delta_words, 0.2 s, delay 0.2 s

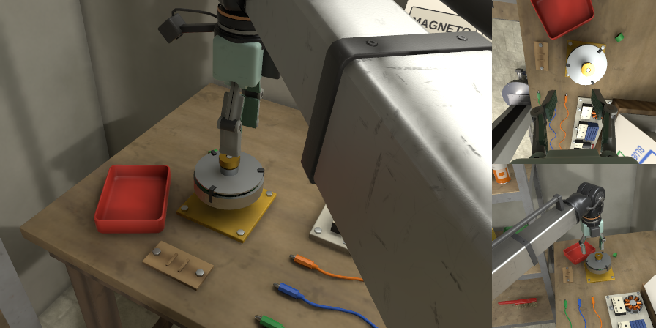R 9 308 452, 0 100 0, 33 0 94, 60. Base. Camera 481, 3 62 78, 100 -5 0

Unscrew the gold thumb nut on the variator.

R left 11 down 22 away 33 cw 37
